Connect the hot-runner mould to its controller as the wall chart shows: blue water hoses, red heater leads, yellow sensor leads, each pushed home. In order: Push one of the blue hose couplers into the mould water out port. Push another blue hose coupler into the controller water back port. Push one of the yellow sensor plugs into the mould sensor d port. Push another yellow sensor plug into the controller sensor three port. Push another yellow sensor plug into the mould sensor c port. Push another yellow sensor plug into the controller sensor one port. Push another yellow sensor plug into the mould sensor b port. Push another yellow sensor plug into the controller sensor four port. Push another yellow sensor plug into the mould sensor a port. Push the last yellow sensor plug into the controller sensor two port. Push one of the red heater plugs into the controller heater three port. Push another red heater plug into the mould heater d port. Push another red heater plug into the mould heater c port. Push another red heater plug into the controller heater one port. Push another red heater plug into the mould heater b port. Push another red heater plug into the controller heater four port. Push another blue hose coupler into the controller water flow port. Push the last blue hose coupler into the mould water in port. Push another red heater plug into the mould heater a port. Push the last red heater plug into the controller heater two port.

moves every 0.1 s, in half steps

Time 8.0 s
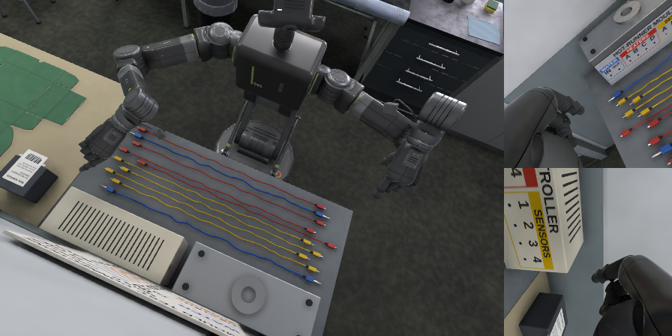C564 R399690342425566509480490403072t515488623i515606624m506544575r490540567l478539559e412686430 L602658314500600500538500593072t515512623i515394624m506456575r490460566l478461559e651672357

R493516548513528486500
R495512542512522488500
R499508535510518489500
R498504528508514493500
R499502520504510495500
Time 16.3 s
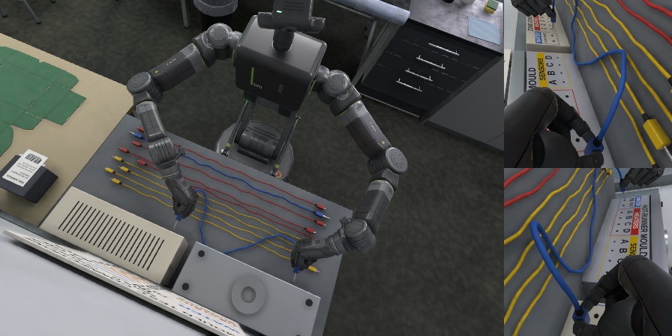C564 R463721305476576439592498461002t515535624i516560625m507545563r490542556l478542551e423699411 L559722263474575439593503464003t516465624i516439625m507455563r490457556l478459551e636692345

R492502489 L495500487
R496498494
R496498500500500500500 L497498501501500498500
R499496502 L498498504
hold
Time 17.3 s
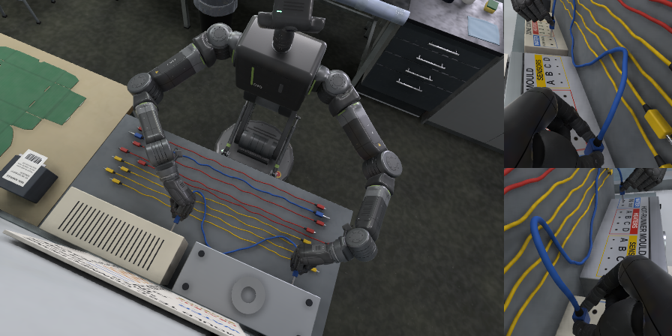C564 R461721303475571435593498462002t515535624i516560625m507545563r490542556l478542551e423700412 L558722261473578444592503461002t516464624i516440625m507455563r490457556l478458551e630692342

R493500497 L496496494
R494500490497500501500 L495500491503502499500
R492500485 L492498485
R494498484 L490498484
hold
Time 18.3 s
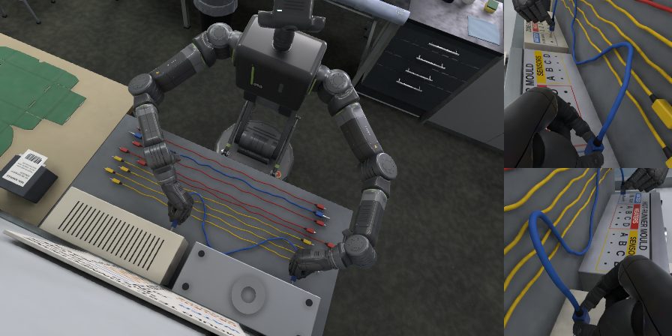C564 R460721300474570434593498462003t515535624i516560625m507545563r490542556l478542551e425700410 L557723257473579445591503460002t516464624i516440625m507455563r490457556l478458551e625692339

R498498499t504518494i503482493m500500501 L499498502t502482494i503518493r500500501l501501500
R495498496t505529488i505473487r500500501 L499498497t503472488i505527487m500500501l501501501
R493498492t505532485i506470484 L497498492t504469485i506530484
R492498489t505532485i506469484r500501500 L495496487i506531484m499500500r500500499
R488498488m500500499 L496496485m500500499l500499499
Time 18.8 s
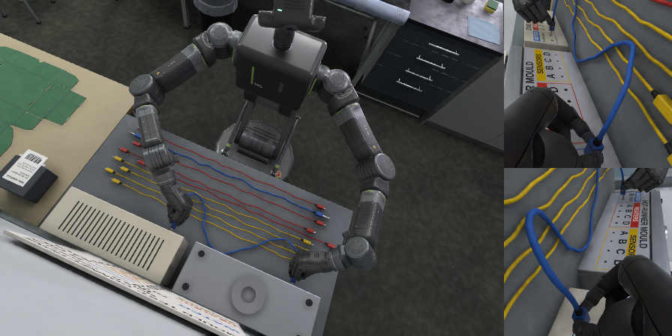C564 R460721298475570434593498463001t516536624i516559625m507545563r490543557l478542551e425700409 L557723256473579446591503459001t516463624i516440625m506455564r490457556l479459552e623692338

R485498484 L495498482
R484500483 L493498481
R482500482 L494498480
R481500480 L495498478
R480500477 L494498475
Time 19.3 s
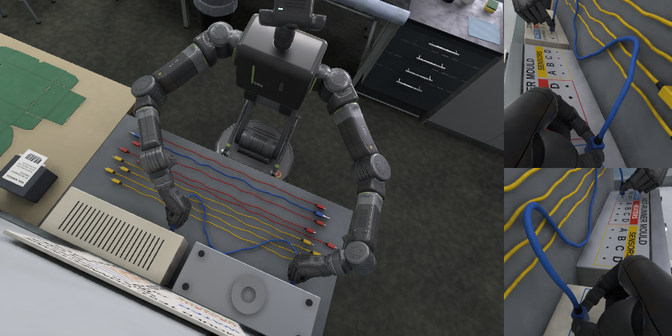C564 R458721296475571434593498463001t517536624i516559625m507545563r490543556l478542551e427700407 L556722253472580446591504459001t518463624i516440625m507455563r490457556l478458551e618691336

R479500474 L493498472t501471486
R480502477 L494500475
R481502480 L495500478
Lt502469485i506531485
hold
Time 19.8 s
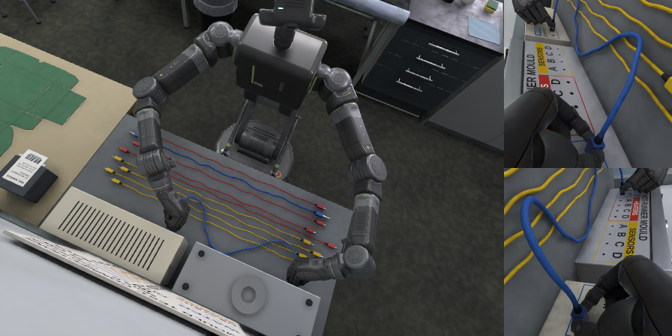C564 R458721294475571434593498463001t518536624i517559625m507545563r490543556l478542551e429699405 L555722251472580446591504459000t518463624i516439625m507455563r490457556l478458551e613690335

hold
R492502498 L501498498e522496506
R499502506 L504498511
R500502509 L505498513
hold
hold
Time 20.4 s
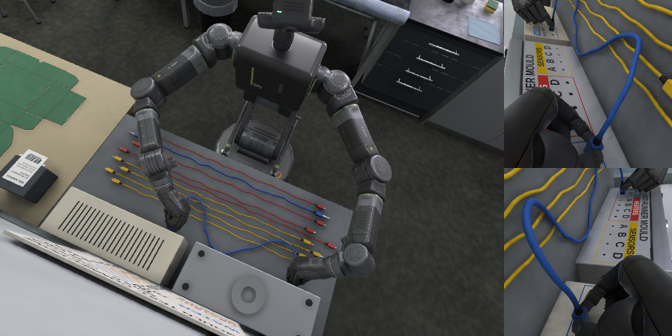C564 R458721294475570433593498463001t516536624i516559625m507545563r490543556l478542551e427700406 L555723252473579445591503459001t516463624i515439625m507455563r490457556l478458551e618690336

hold
R496494505t502517494i503483494 L502492505t502484494i503517494
R497490505500502500500t501500500i500499500 L502486505498498499500t501500500i500501500
R499480506500512500500t500499500i500501500 L503478508497488501500t500501500i500499500
R501468512497526501500t500498500 L504466515493476501500t500501500i500499500
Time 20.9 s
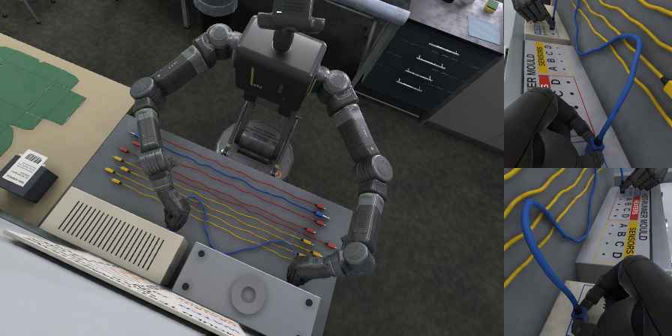C564 R458721294474570434592498462003t517535624i516561626m507545563r490543556l478542551e427699407 L555722252474579445592503460003t516464624i515438626m507455563r490457556l478458551e620690337

R501454525496540503500t500498500i500500499 L508456524490462502500t500502499i500499499
R493452541496550505500t500497500i500501499 L514454531490450502500t500504500i500498500m500500501r500500501
R472454558496558503500t499495500i499503500m500500502r500499502l500499503 L517456537490442502500t500506500i500498500m500499504r500503503l500501501
R448464570496564503500m500498507r500497504 L522462542490440502500t499505501m500501506r500502506l501502505
R425476582499564502500m499499508r500499503l501497504e472494540 L526474543490438502500m500503506r500501504l500502504
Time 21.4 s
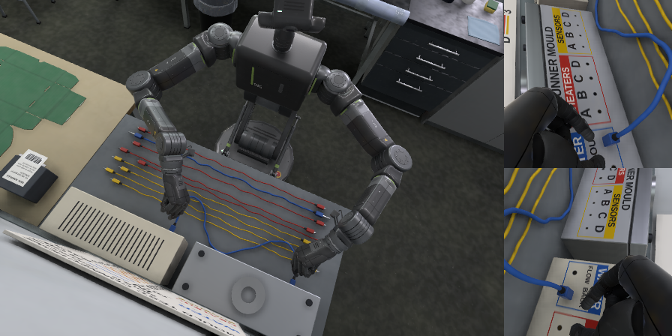C564 R453711305447568448569499428009t516530624i516564625m507544565r490542559l478541553e423696411 L560712258498574433600502500010t516470624i515435625m507455567r490460559l478459553e637686345

R410490585499560502500m499500505r500497504l501499504e471496546 L528486538490438502500m499501506r500500503l500502505
R397502584502556501500m500501504r500498504l500499504e470498552 L530500530490438502500m499500505r500500502l500501504
R389512578502554501500m500500502l500500503e473502551 L532508522492438503500m500500502r500500502l501500504
R386520571502554501500m500500502r500500502e477504547 L530520512495438502500m500500502r500500502l501500502
R384526566503556499500m500500502l501500501e483506540 L526526506495436502500r500500502
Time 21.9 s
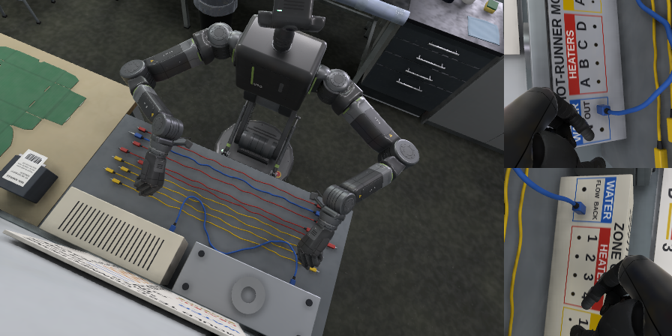C564 R429711324430567477530499405010t516529624i516564625m506544572r490539564l478539559e416696423 L569712265530570435588505547010t515471625i515435625m506457573r490460564l479461559e641685348

R390530558503560499500r500501501e490508524 L519532498494436504500r500500502
R398532546502564496500r500501501l500500501 L514536494494436504500r500500502
R423536530502562496500r500501501 L507536490496440505500
R446536516502560496500 L503534490496442503500
R471532504502552496500 L500530491498448504500e435518469
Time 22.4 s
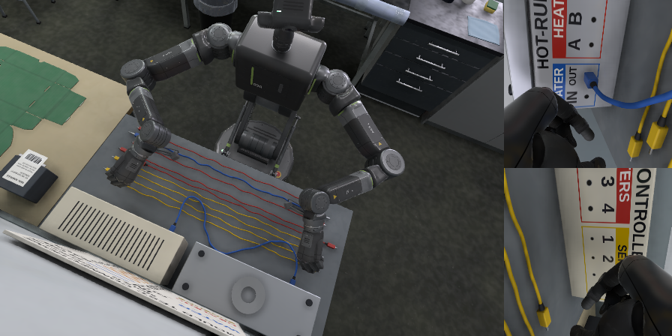C564 R408719334429569513482500402010t516529624i515564625m506544574r490540566l478539560e416699423 L573721264556569454556510583011t515471625i515435625m506457574r490460566l479461559e630691342

R486530498500544496500 L499528493498456504500e442514474
R495528496499528497500 L497526496498472504500
R498526499 L498524499
R499518502 L501518503
hold
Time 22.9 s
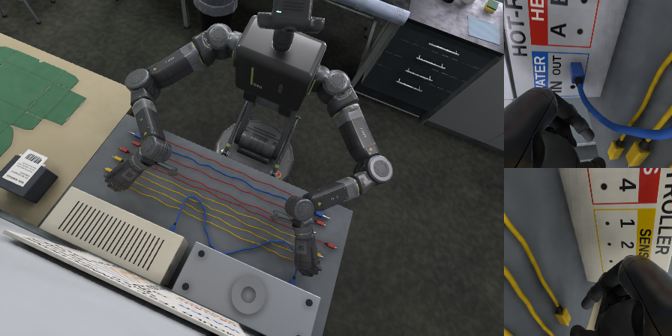C564 R406726334435571528462501408010t516529624i515564625m506544574r490540566l478539560e420702417 L573727263563570466537512592011t515471625i515435625m506457574r490460566l479461559e623694339

hold
hold
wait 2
R499510502t500502500i500498500 L499508502t500497499i500502499
R498520504500498500500t500509498i501491498m500500499r500500499l500501498 L498520504501502498500t501491498i501508498m500500499r500500499l500500499
R498528504t500503499i500497499m500500501r499500500l501500500 L500530504t500497500i500502500m500500501r499500500l500500501
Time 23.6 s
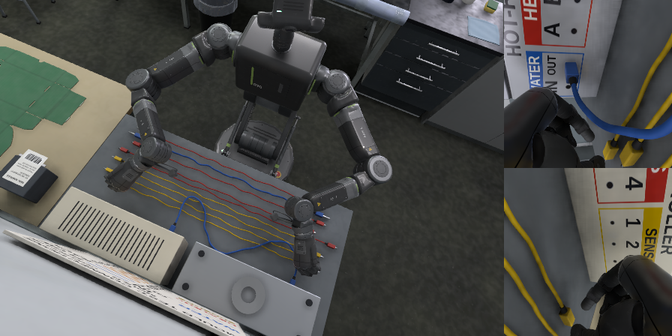C564 R405728334435571527462501407008t516530624i516563625m506544574r490540566l478539560e420703418 L573729263563570466537512592008t515469624i516436625m506457574r490460566l479461559e623695339

R498526504t499499501i499502501r500500501 L501528503t501492498i501508498m500500498r500500498l500500499
R501518503r500500501l500500501 L501518503t499504501i499497501m500500501r500500501l500500501
R501508503 Lr500500501
L501502503t500506501i499496501
Lt500502501i499498501
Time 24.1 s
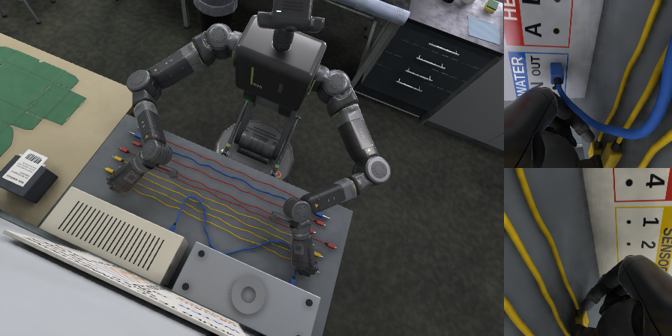C564 R405732334434571527463501407008t515531625i515563626m507544575r490540566l478539560e420704419 L573733264563570466538511592008t515469624i515436625m506457575r490460566l478461560e622697339

hold
Lt501501500
hold
R500496500
Li500501499
Li500502499
hold
Li500501500
hold
Rt500507500i501493500 Lt501496500i501505500
L501500503
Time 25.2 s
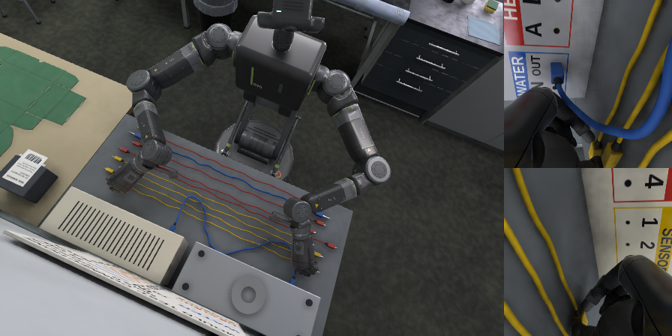C564 R405732334434571527463501407003t515534625i516560626m507544575r490540566l478539560e421704418 L573733264563570466538511592006t515468624i516439626m506457575r490460566l478461560e623697339

R501500503t500507499i501492499 L501502503t500496500i500505500
R499502502t501504499i501495499 Lt500496500i500505500
R499500502t501508497i501491497m500500498r500500499l501500499 Lt500496500
R500498500t502512496i502487495m500500497r500500497l501500497 L501498503t501498500i501504499l500500499
R502490501500496500500t501513496i502487495m500500497 L505488509500506500500t502493498i502509497m500500498r500500498
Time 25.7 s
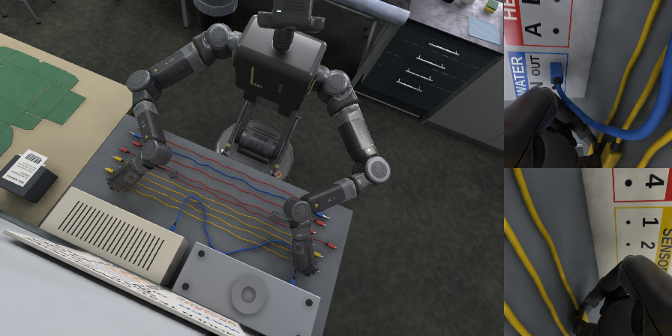C564 R405732334434571527463501407000t515536625i516557626m507544572r490540564l479539558e421704418 L573733264563570466538511592001t514466625i516442626m506457575r490460566l478461560e622697339

R505482503498486499500m500500497r500500497l501500497 L509472522501518503500t502488496i502514495m500500497r500500497l501500497
R508468506498476499500m500500497r500500497e480482528 L517456548504532506500t501487496i502514495m500500497r500500497
R512456508497466496500t502513496m500500497r500500497l500500498 L524450583505544507500t501489497i502512496m500500497r500500497l501499497
R512448508498458495500m500500497r500500497l500500498 L520448610506552505500t501488496i502513496m500500497r500500497
R512448508498454495500 L508452626507556503500m500500497r500500497l501500498
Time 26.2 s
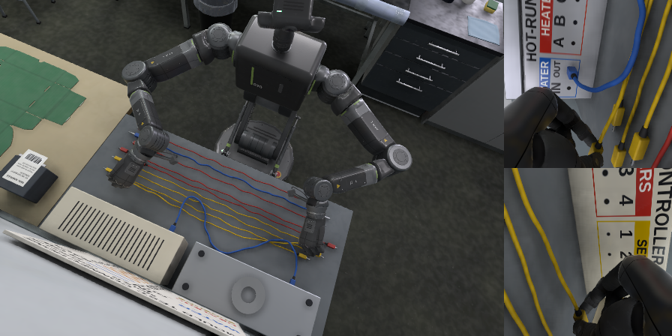C564 R407724334432572510486500401000t514535625i516557626m507544568r490540560l479539554e416701425 L576724279547573451563510577000t515465624i516443626m506456570r490460561l479460556e640692348

R510448507498452495500m500500497r500501497l500501498 L475454621507558503500m500500497r500500497l500500498e572460557
R506452505498452495500 L439456608508556502500m500500497l500500498
R502456505498452495500m500500497l500501498 L405458585506554501500m500500497r500499497l500500498
R499464506499452497500m500500497r499501499 L381462562504548500500
R496472505499452497500 L370466539503544499500m500500497l500499498
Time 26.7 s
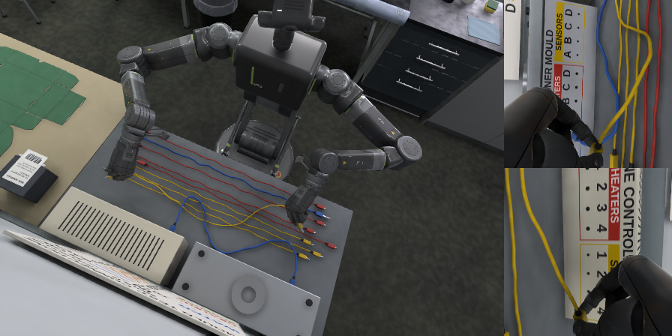C564 R408714334435574483525499403000t515535625i516557626m507544563r490541557l479541552e411695437 L557715299523576439589508544000t515465624i516444626m507456565r490459557l479460553e647686353

R494480504499452497500 L363470522501540498500t501491498i501509497r500499499e412502433
R491488500499452497500m500501499r500501499l500501499 L362476509501536498500t501494499i501506498m500499499r499498500e407500435
R487494498498450499500 L363486498501534498500t501493498m500499501l500500501e400500441
R486502493498450499500 L366494493498534499500t501492498i501507498m500500502r500500501
R483510489497452501500 L368502487496536498500t501491497i501508497
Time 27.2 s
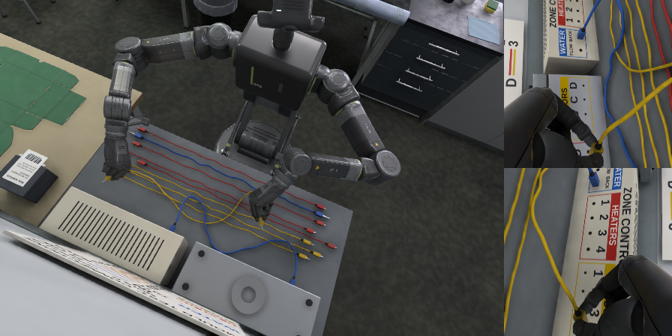C564 R406713333447575459560498420001t515535625i516557626m507545562r490542556l478542551e409692445 L525712299506576435598506517001t514466625i516443626m507456565r490458558l478459552e625687338

R484518488497452501500 L369508481496538500500t502490497i502510497
R483522485496452503500 L370514470496540500500t502489497i502511496m500499499r500499499l501499499
R484524483495450502500 L379526461496542500500t502488497i502512496m500499498
R485524481495454502500 L395536456493546501500t502487496i502513495r500499498l500499499
R488524483495458502500 L421542457490550502500m500500498
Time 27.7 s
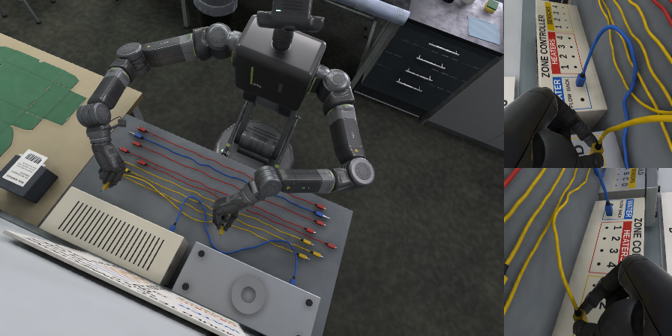C564 R402719328466572440585497448001t515535625i516557626m507545562r490542556l478542551e410696442 L495717291485574434598505483001t515465625i516444626m507455564r490457556l478458551e603689332

R490516484495462502500 L451540463490548502500
R494510486495472502500 L477528469492536503500e483504498
R494502484497484501500 L492512474494520504500
R498498486 L497502483
Lt501491497i501509497
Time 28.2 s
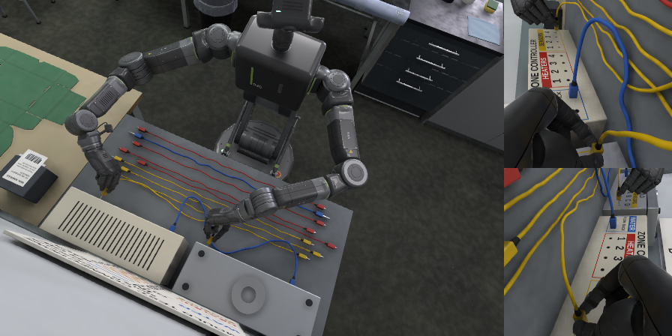C564 R400721325476571434593496462001t515535625i516557626m507545562r490542556l478542551e412698434 L489722285470570435593504463001t515465625i516444626m507455563r490457556l478458551e598690332

Lt501494498i501506498m500500501r500500501
Lt501493498m500501502r500501502l501501501
Lm500501503l501501502
Lr500501502
hold
L504498500
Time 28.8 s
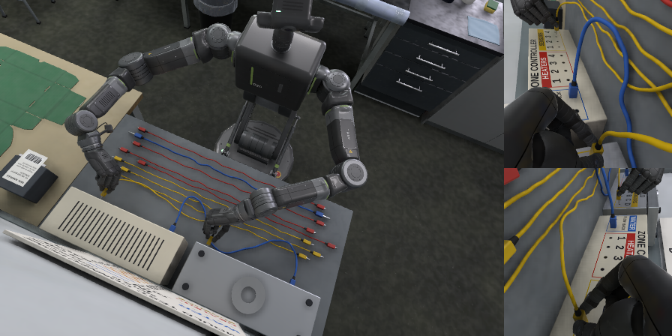C564 R400721324476571434593496462001t515535625i516557626m507545562r490542556l478542551e412698434 L489722285470570435593505463002t515466625i516443626m507456566r490458559l479459553e598691332

hold
L504498500
hold
hold
R503496499t503514495r500501500 L504496502500498500500
Rt503515495 L506496501497498501500t502492498m500500501
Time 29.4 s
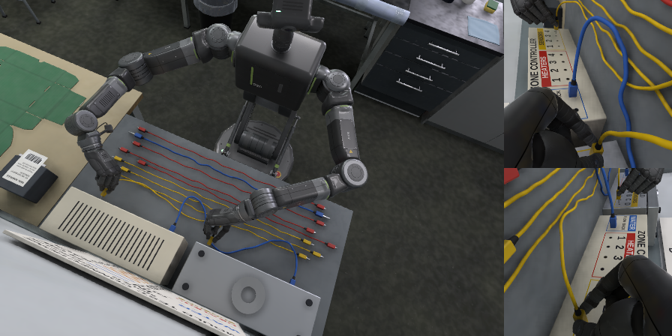C564 R400721324476571434592496462001t515536625i516557626m507545562r490542556l478542551e412698434 L489722285471570435593505463002t515466625i516443626m507456566r490458559l479459553e598691332

R504496497i502487495
R504496497t502514495 L504496500497498501500
R503496495 L503496499i501507498
R501498494 L500496496
R499498493 L499498493
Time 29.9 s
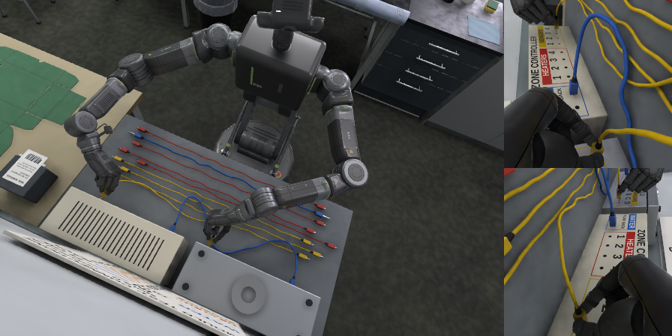C564 R400721323476571434592496462000t515536624i516558626m507545562r490543556l478542551e413698433 L489722284471569433593504464001t515466625i517443626m507456567r490458559l479459553e598691332

R499496493 L497498492
R500496496500502500500
hold
hold
hold
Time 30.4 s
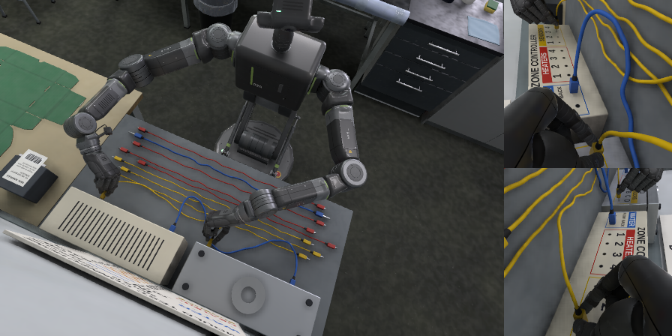C564 R400721322475571434592496461000t515536624i516558626m507545562r490543556l478542551e413698431 L489722283471569434593504464001t515466625i517443626m507456567r490458559l479459553e597691332

R499496497t502521492i504478491m500499501l500500501 L502498496t501489497i501512496
R498496495t504532485i506468484 L500498491t502483495i502517494m500500498r499499499
R497496492t505533484i507467483 L499498488499502502500t502483494r499499498l500499499
R495500491l501500500 L500500487t503479492i504519492m500499498l500499498
R494500488 L501502485t503476491i504522490m500499498r500499498
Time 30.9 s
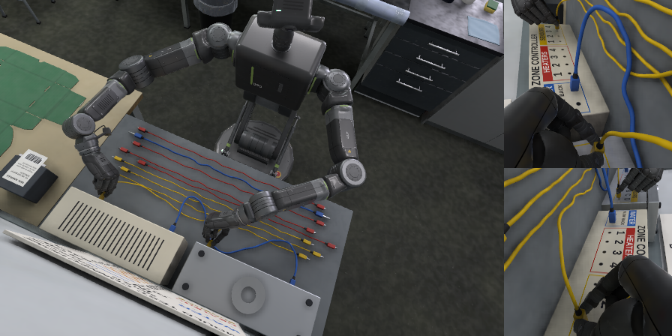C564 R399721321475571434592496462000t515537624i516557626m507544563r490543556l478542551e414698430 L488722282470568434593505463000t516464624i524444626m507455564r490457557l478458552e596691332

R495500487m500501500 L499502484t503474489i501526487
R493498488 L499502484t503472488i498530484
R491498487 L499502479t504470486i503533481
R490500484 L500502478t505468485i506534481
R489500481 L499502475
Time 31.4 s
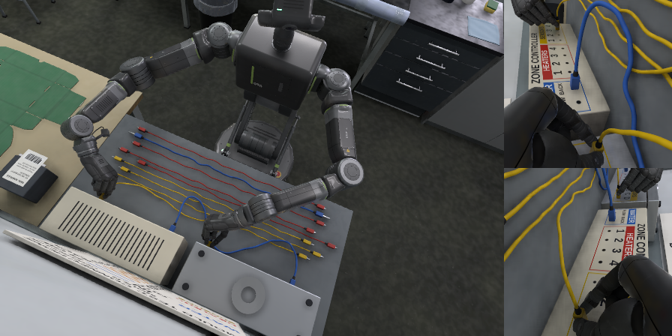C564 R398721319476571434592496462000t516537624i516557626m507545563r490543556l478542551e415698427 L488722280470569434593505463000t516464624i517444626m507455563r490457556l478458551e595691332

R487500480 L499500475t504467484i506533482
R488498483 L499500475
hold
hold
hold
R499500497e494494513 L504502491
